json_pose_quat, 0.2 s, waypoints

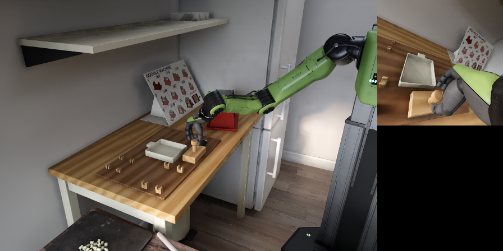R 458 -544 909, 0 -1 -100, -24 -97 1, 44, tips 15 17 124, 24 76 125, 6 76 125, -10 40 66. Base. Camera 1257 199 1467, -65 -64 -41, -70 72 0
{"arm": {"position": [0.458, -0.544, 0.909], "rotation": [0.005, 0.993, -0.121, 0.000], "gripper": 0.044, "thumb": [0.015, 0.017, 0.124], "index": [0.024, 0.076, 0.125], "middle": [0.006, 0.076, 0.125], "ring": [-0.010, 0.040, 0.066]}, "base": [0.000, 0.000, 0.000]}

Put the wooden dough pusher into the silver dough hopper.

{"arm": {"position": [0.459, -0.544, 0.903], "rotation": [0.007, 0.993, -0.120, 0.000], "gripper": 0.042, "thumb": [0.015, 0.020, 0.124], "index": [0.024, 0.074, 0.126], "middle": [0.006, 0.074, 0.125], "ring": [-0.010, 0.040, 0.065]}, "base": [0.000, 0.000, 0.001]}
